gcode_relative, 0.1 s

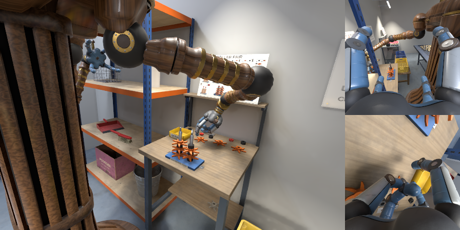R 684 -187 84, -27 38 -89, 31 90 29, 5, tips 0 23 146, 47 0 179, 0 47 179, 27 1 109. L 300 303 550, -6 -100 4, -74 7 67, 195, tips 0 110 179, 110 0 179, 0 -110 179, -110 0 179. Base. Camera -200 -653 495, 74 61 -28, 65 -76 4

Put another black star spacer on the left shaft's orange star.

T1 G91 G1 X11.9 Y-1.9 Z-3.1 A0.1 B-0.1 C-5.8 S1.8
